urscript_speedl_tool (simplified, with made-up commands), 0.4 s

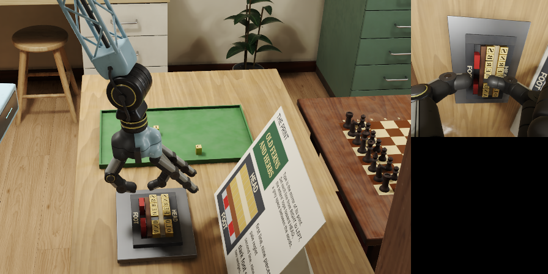R -121 938 1204, 8 100 0, 99 -8 14, 24, tips 0 -25 158, 30 122 160, 0 22 160, -30 119 162. Camera 1030, 2 55 84, 100 -3 0

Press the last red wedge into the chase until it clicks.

speedl(in_tool([-0.085, 0.018, -0.146, 0.00, 0.01, 0.00]), a=5)
rq_move(213)
set_thumb([0.000, 0.000, 0.000])
set_index([0.000, 0.002, -0.002])
set_middle([0.000, 0.000, 0.000])
set_ring([0.000, 0.004, -0.003])
